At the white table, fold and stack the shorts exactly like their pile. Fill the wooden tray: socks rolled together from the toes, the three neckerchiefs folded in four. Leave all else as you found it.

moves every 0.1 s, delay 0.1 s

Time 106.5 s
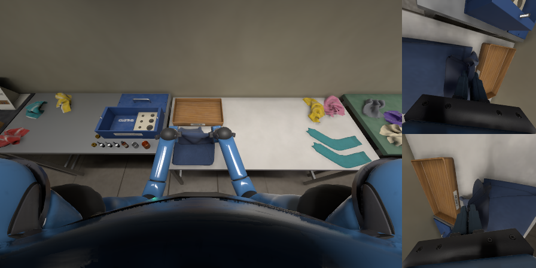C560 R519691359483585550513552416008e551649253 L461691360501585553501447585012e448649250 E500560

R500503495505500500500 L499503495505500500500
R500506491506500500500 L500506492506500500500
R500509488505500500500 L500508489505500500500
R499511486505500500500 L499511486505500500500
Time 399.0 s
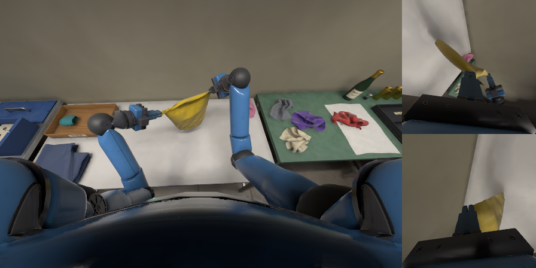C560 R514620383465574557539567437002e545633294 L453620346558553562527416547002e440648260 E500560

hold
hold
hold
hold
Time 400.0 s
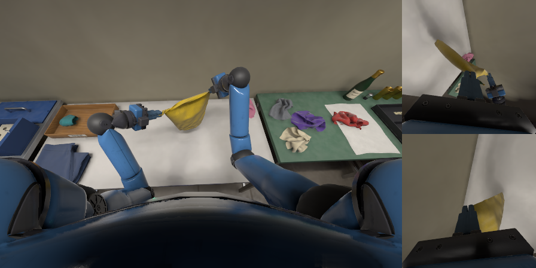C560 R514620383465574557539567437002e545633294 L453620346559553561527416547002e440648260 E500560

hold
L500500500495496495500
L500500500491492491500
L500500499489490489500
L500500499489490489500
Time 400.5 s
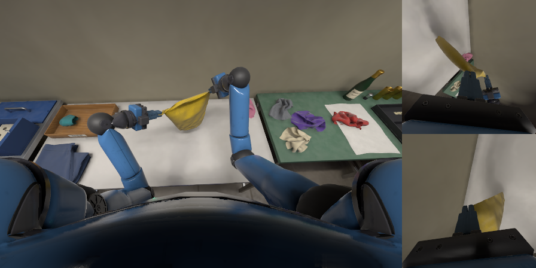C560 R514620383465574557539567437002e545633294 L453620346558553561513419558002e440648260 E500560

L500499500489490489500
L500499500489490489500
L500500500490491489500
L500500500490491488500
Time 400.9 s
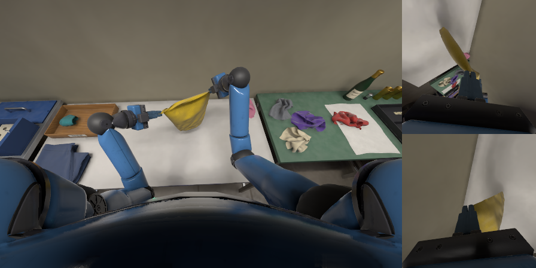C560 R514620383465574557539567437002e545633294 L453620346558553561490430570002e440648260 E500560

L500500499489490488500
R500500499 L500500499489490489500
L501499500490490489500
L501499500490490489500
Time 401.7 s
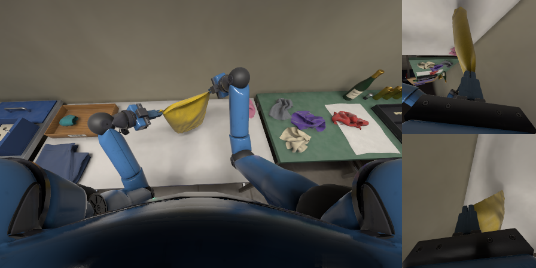C560 R513620383465574557539567437002e545633294 L454620346558553562449465578002e440648260 E500560

R500499499 L500500500489491489500
L501500500489491489500
L501500500490490489500
L500499499490490488500
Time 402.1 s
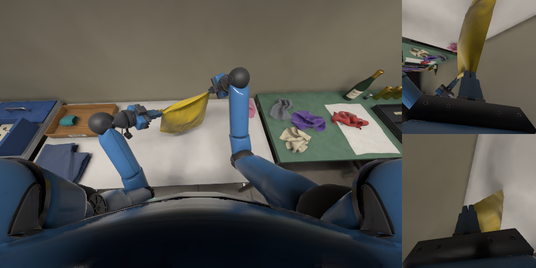C560 R513620382465574557539567437002e545633294 L454620346558553562433488573002e440648260 E500560

L500499499490491488500
L500500500489491489500
L500500500489490489500
L500499500489490489500
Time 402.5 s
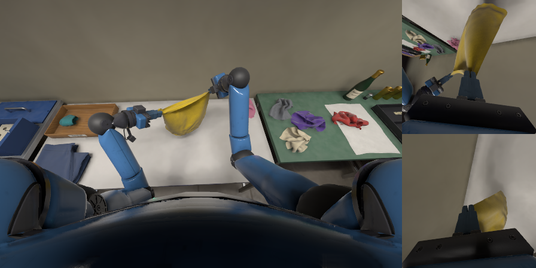C560 R513620382465574557539567437002e545633294 L454620346558553562423512563002e440648260 E500560

L500500500490490489500
L500500499490490489500
L499499499489490489500
L499499499489490489500
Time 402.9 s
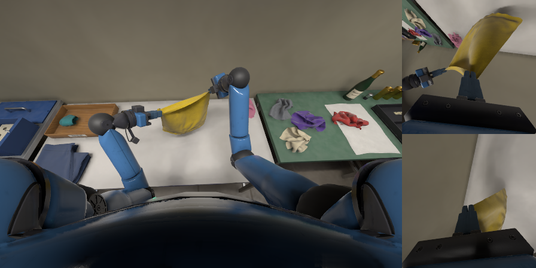C560 R513620382465574557539567437002e545633294 L454620346558553562419534547002e440648260 E500560

R501500501 L500500500489490490500
L500500500489490490500
L499500500490491489500
L499500499490491489500
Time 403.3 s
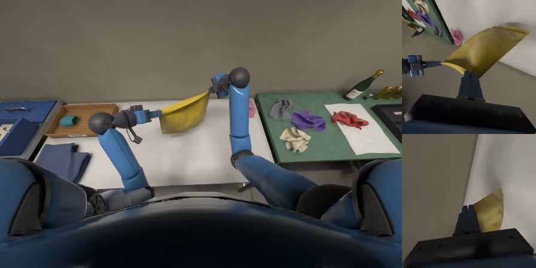C560 R514620383465574557539567437002e545633294 L453620346557554562420554528002e440648260 E500560

R501499500 L499500499489490489500
L500499499489490489500
L500499499489490489500
L499499499490490489500
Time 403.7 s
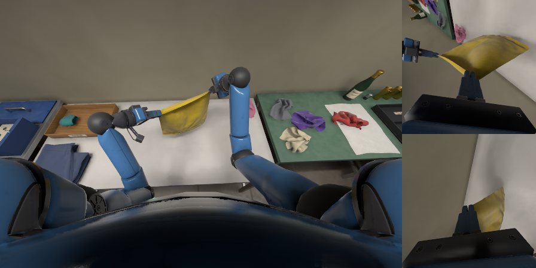C560 R514620383465574557539567437002e545633295 L453620345557555561428569505002e440648261 E500560

L499500500490490489500
R501500500 L500500500489490489500
L500500499489490490500
L499499499490490490500
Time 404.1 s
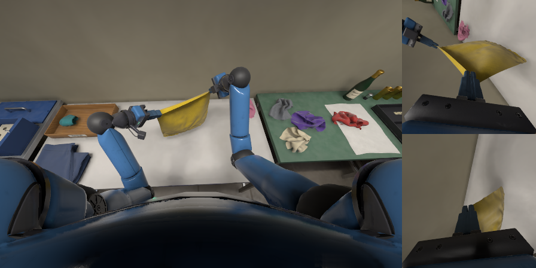C560 R514620383465574557539567437002e545633294 L453620345557555561441579483002e440648261 E500560

L499499500490490489500
L499500500489490489500
L500500500489490489500
L500499499490491490500
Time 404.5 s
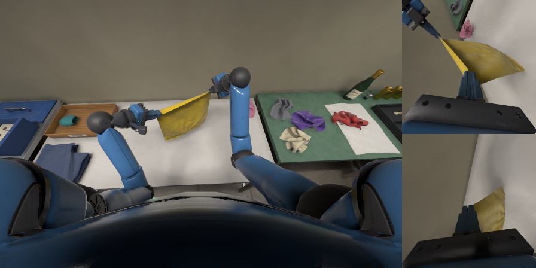C560 R514620383465574557539567437002e545633294 L453620346557556561459583462002e439647261 E500560

L499499499494494494500
R501499500 L499500499498498498500
hold
hold
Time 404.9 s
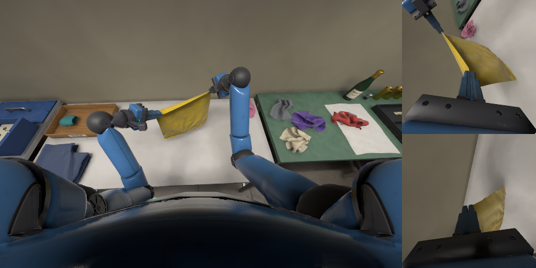C560 R514620383465574557539567437002e545633295 L453620345557556560466583456002e439647261 E500560

L500499500
hold
hold
hold
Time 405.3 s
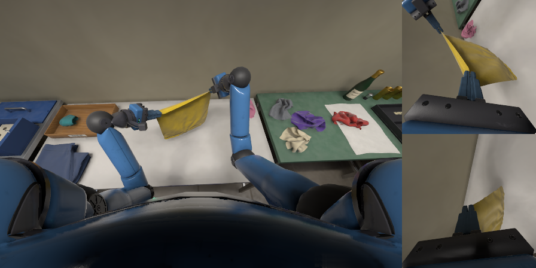C560 R514620383465574557539567437002e545633295 L453620345557556560466583456002e439647261 E500560

R500500500
hold
hold
hold
R503501497 L502501496501503499500
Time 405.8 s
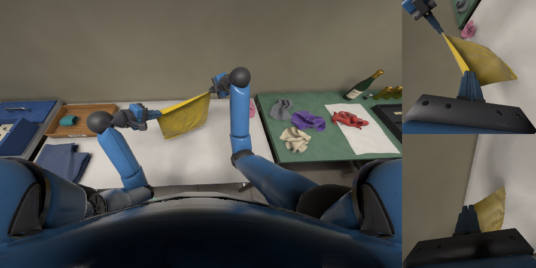C560 R514620383465574557539567437002e545633295 L453620345557556560466583456002e439647261 E500560

R507502492 L506502492502505499500
R511503486 L511503486503506499500
R515504482 L515505481503507499500
R518506479 L517506478503507498500
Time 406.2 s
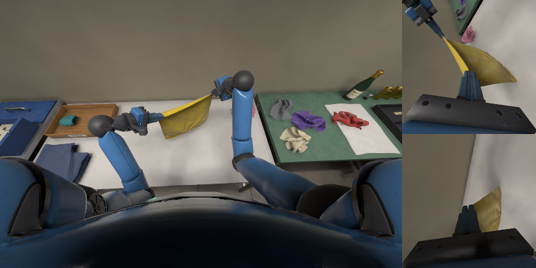C560 R519621378465574557539567437002e548636290 L457622340563553557463585462002e442649255 E500560

R519508477 L519507477502507498500
R518509478 L518508478502507499500
R516509481 L516509480503507499500
R512510485 L512510485503506498500
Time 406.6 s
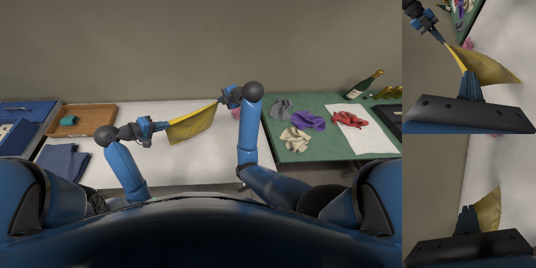C560 R526625368465574557539567437002e551641282 L465625331570549552461587470002e446650245 E500560

R508510490500500500500 L508510490502506498500
R503510497 L503510496501504499500
R499511502 L499511501
R497512504 L497512505
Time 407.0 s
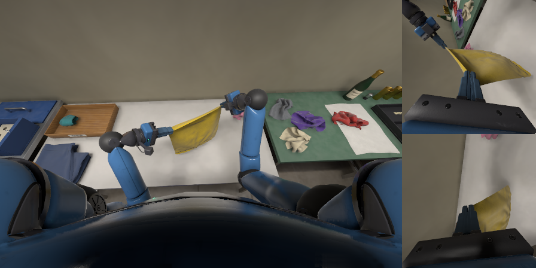C560 R528630366465574557539567437002e552643277 L467630328574547549462588474002e448650240 E500560

R497512506 L496512506
R496513507 L495513506
R495514507 L495514507500500501500
R495515508 L494515509
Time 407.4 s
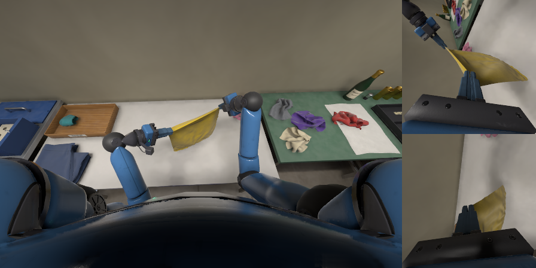C560 R526636369465574557539567437002e552644275 L465636331573547549461588474002e448649239 E500560

R494516511 L493516511499499502500
R491518514 L491517514498499502500
R489519517 L489519517498499502500
R488521519499500499500 L488521519499499502500
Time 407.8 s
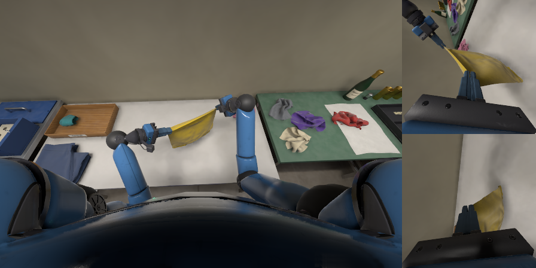C560 R523644375465574557539567437002e551644275 L461644337572550548459587471002e447650243 E500560

R488522520 L487522521499499503500
R487522522 L485523522498499503500
R486522523 L485523523499499502500
R486522523 L485523523499499502500
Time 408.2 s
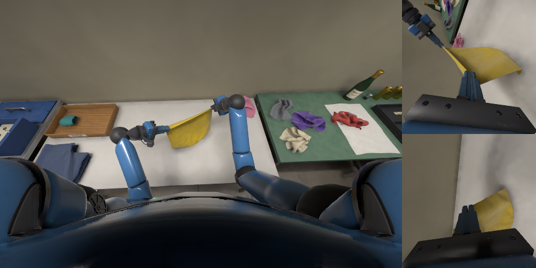C560 R517654385465575556540566436002e549642280 L455654347570553548457585469002e444649249 E500560

R486523523 L485523523498499503500
R486522523500501500500 L486522522498499503500
R487522522 L486522521499499503500
R488520520500500500500 L487521520499498502500
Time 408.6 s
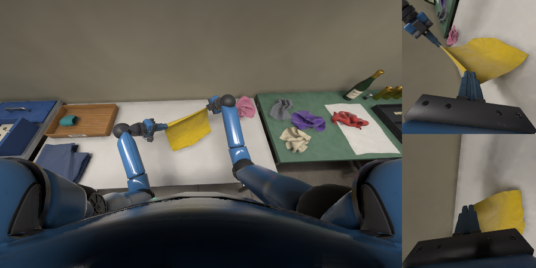C560 R511664395466576556540565436002e546638286 L449664357567557547454582467002e440648257 E500560

R489518518500500499500 L488519518499498502500
R491517515 L490517515499499503500
R493515512 L492515512498499503500
R495513508499500500500 L495513508498499502500
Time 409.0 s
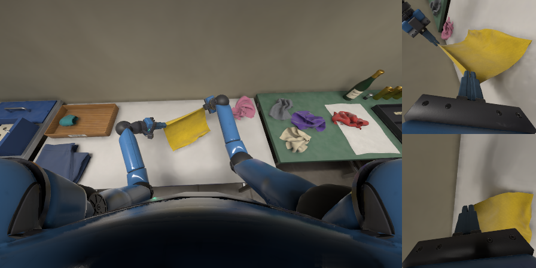C560 R506672402466576556540565435002e544635292 L445672364565560547452580464002e438647263 E500560

R497511505 L496511504499499502500
R500507501 L499508500
R503506495 L502506496
R506505491 L505505491
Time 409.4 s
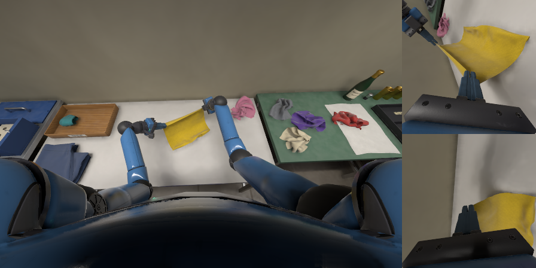C560 R506676402466577555540564435002e543634292 L444676365563561547451579463002e438647263 E500560

R507504489 L507504489
R508505488 L507505488
R508506488 L507506487
R508508488501500500500 L508508486499500501500
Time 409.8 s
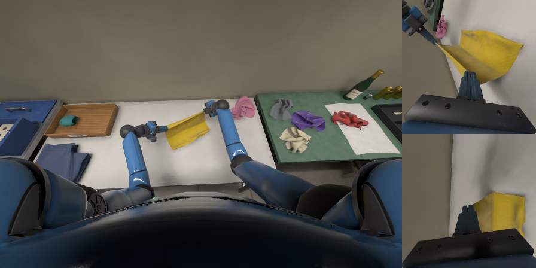C560 R509678398466577555540564435002e545637289 L447678361563561548451579463002e440648260 E500560

R508511487502500501500 L508510487498500502500
R509514486502500501500 L508513486498500502500
R510515485502500501500 L509515485499500502500
R509516485502500501500 L509516484499500502500
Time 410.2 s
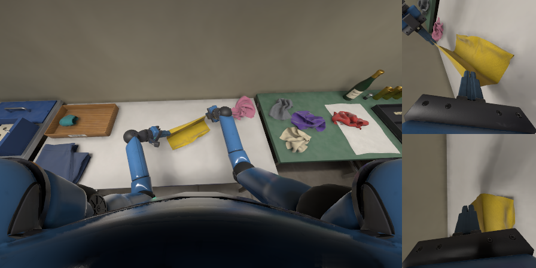C560 R513684391465575557539567437002e548642279 L451684354562564546449577462002e443649252 E500560

R509516485502500501500 L509516485499500502500
R509515487502500501500 L508515486498500502500
R508515487502500501500 L508515487498500502500
R507513489 L507513489499500502500
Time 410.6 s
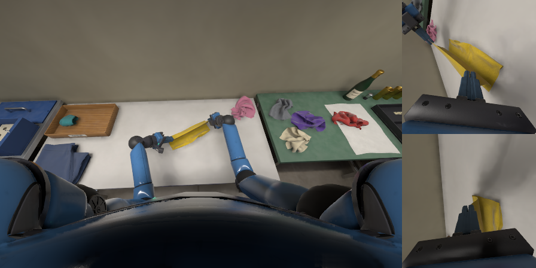C560 R516691385464572559538569439002e550645272 L455691348560567545447575460002e446650246 E500560

R507512490501500501500 L506513489
R506512490 L506511489499500501500
R506511490501500500500 L506510490
R505508492 L504508493499500502500
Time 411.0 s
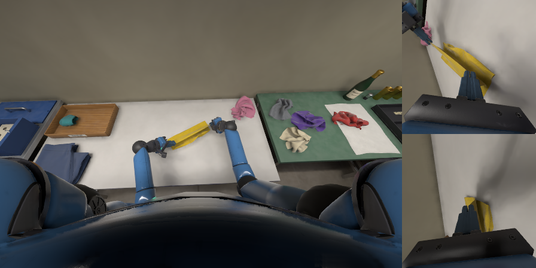C560 R519696381463571560538570440002e551646267 L458696343559568544446573459002e447650241 E500560

R503505496501500500500 L502506495
R501503498 L501503497499500501500
hold
hold
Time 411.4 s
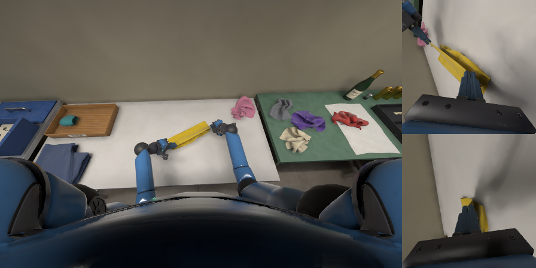C560 R520698379463571560538571440002e552647265 L459698342558569543445572458002e447650240 E500560

hold
hold
R499495503 L498495503501500499500
R496490507499501500500 L495490507502500498500
R493483512498501499500 L492484512502500497500
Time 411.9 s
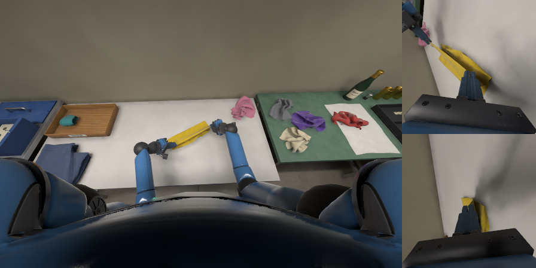C560 R519696381463571560537570440002e551646267 L458696343559568544446574459002e447650242 E500560

R491478516498500499500 L490478515502500497500
R490473517 L490473516502500498500
R490471516499500499500 L490471516502500498500
R492470512498500499500 L492470513502500497500
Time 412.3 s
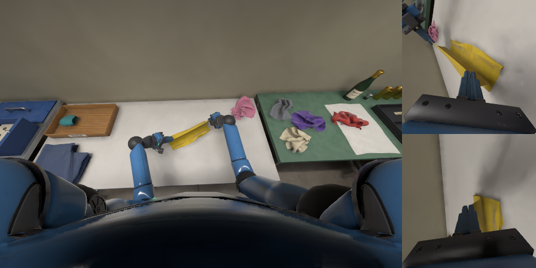C560 R515685388464573558538568438002e549644274 L453685350561564546449577462002e445649248 E500560

R495470508498500499500 L495470508502500497500
R498471504 L498471503502500497500
R500471500 L500471499502501497500
R502470497 L501470497502501498500
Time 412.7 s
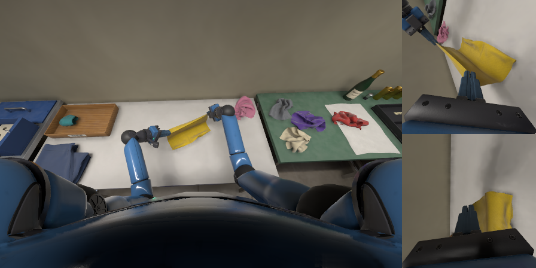C560 R514672390465574557539567437002e548642279 L452672352564560548452580464002e444649251 E500560

R503468496 L502468496501501498500
R503467495 L503467495501501497500
R504467494 L504467494502501497500
R505468494 L504468493502501497500
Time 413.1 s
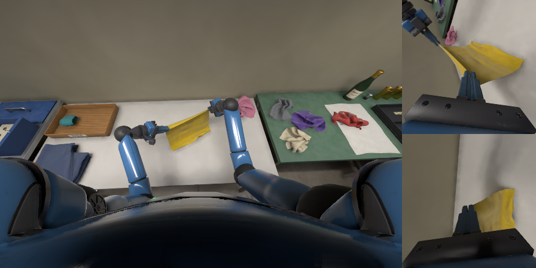C560 R515658388465574557539567437002e548641280 L453658350567556548455583467002e443649251 E500560

R505469494 L504469493502501497500
R504470493 L505470493502501498500
R504473493 L505473492502501498500
R505477493 L505477492502501497500
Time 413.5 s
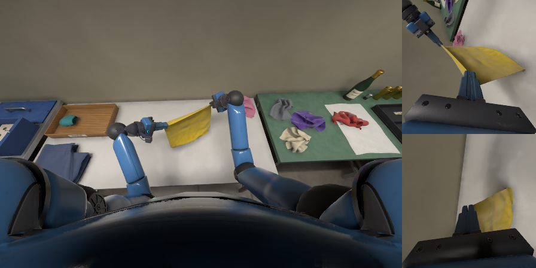C560 R517645385465574557539567437002e548640282 L455645347569553549457585470002e443649252 E500560

R505480492 L504480493502501497500
R505483492 L505483492
R505486491 L505486491
R506487490 L506487489500501499500
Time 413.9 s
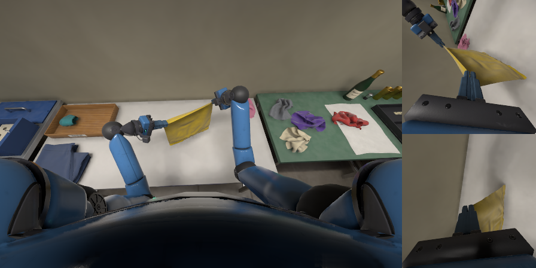C560 R519637381465574557539567437002e549640283 L457637343571550550459587471002e443649251 E500560

R507487489 L507487488
R508487488 L508487488501500499500
R508488487 L508488487
R508489487 L508489487
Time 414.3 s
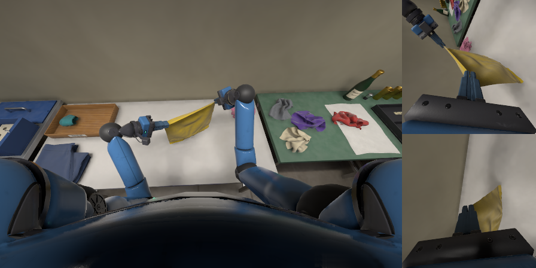C560 R522632376465574557539567437002e550640282 L460633339572549550460587472002e444649250 E500560

R508490487 L508489487500501499500
R507491488 L507490488
R507493489 L506492489501501499500
R506494491 L506494490
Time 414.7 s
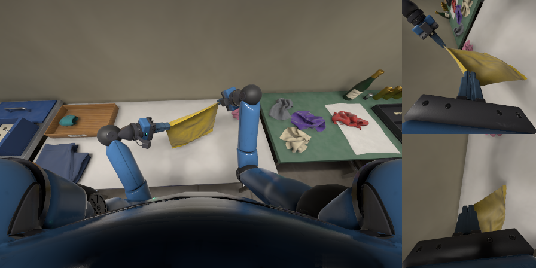C560 R526628370465574557539567437002e551641281 L464628333573548549460588473002e445650246 E500560

R505494492 L505495492
R503496495 L503496494
R502497497 L502497496
L501498499500500499500
